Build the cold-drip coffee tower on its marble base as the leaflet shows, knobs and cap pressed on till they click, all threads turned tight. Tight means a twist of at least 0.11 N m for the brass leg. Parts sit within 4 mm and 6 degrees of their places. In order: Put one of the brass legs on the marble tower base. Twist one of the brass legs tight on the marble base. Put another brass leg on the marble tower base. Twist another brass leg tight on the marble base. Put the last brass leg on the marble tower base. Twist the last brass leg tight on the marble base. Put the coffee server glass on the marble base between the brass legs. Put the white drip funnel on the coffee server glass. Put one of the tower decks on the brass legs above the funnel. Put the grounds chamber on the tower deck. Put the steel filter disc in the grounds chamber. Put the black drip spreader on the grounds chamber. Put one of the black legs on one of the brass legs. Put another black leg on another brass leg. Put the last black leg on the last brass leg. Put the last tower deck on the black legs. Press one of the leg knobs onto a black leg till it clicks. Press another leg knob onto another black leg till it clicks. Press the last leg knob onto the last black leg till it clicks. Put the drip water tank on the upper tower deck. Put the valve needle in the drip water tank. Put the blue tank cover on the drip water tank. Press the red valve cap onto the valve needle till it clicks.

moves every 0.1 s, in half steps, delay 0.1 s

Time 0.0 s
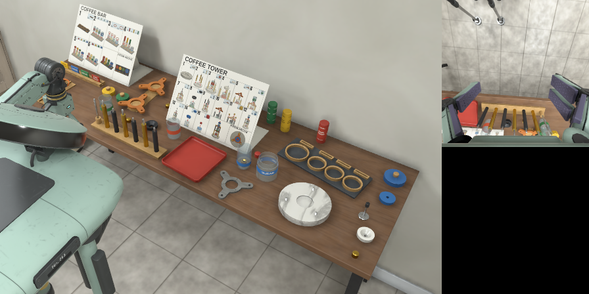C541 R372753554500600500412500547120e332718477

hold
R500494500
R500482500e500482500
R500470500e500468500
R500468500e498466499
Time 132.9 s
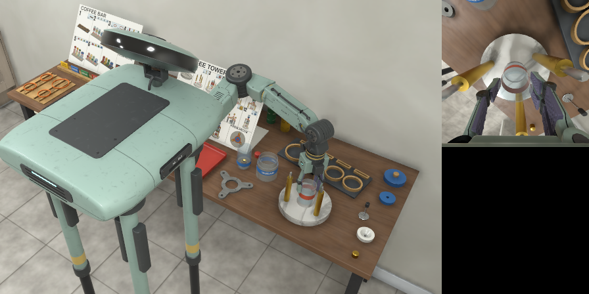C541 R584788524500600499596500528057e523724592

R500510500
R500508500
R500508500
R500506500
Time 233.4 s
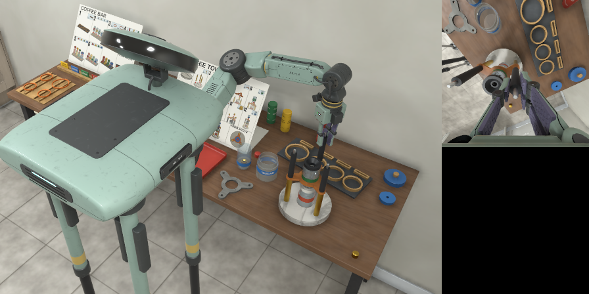C541 R593746539501600500590500544018e519706586

R504510499
R500512500
R500510500
R499510502
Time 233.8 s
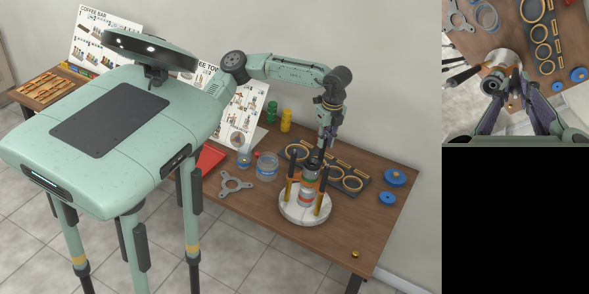C541 R594748538501600500590500544018e519707587

R500510500
R500512500
R500512500
R502514501e497498501
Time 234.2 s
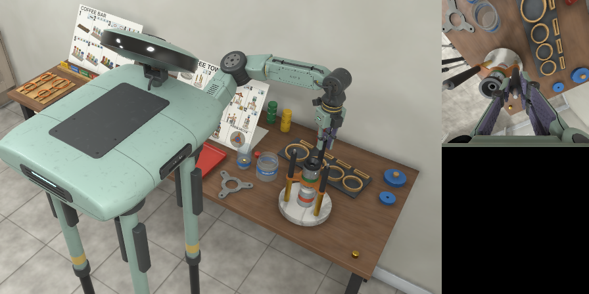C541 R593751538500600500590500544018e520709587

R502510501
R500510500
R499510502
R499506502
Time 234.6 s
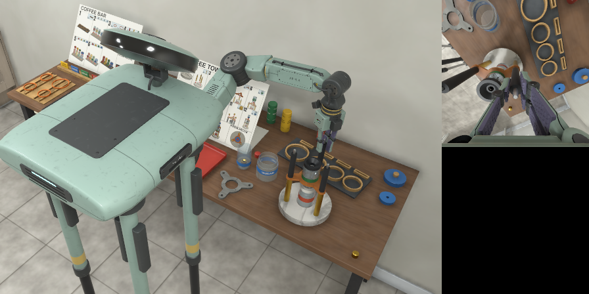C541 R593753538500600499590500544018e519709588

hold
hold
R502500501500500500512
hold
hold
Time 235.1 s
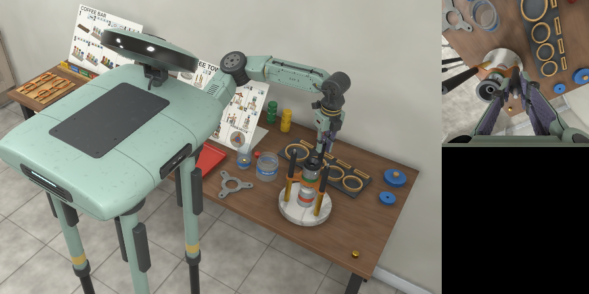C541 R594753539500600499590500544020e519709588

hold
hold
R498488499
R498474499
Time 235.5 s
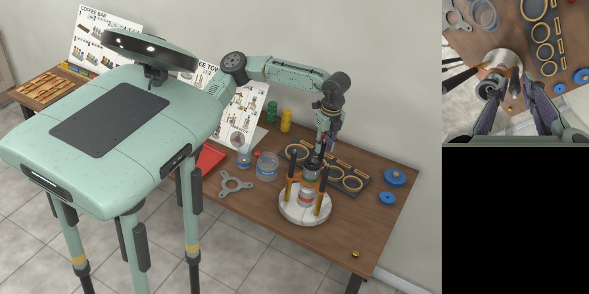C541 R594753539500600499590500544030e519709588

R500450500
R500434500e500468481
R495432503
R487444506
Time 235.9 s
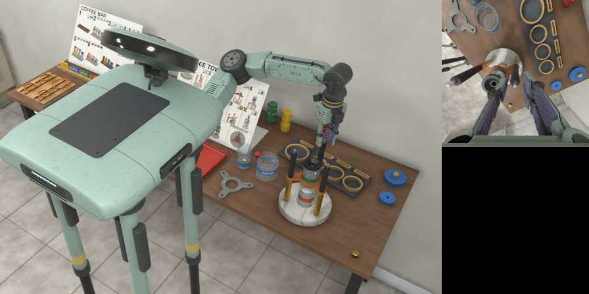C541 R593742539500600499590500544030e519703585

R471462518500504500500
R450480530502506501504e454492525
R431500542500510500500e434502539
R418514550500512500500e420516551
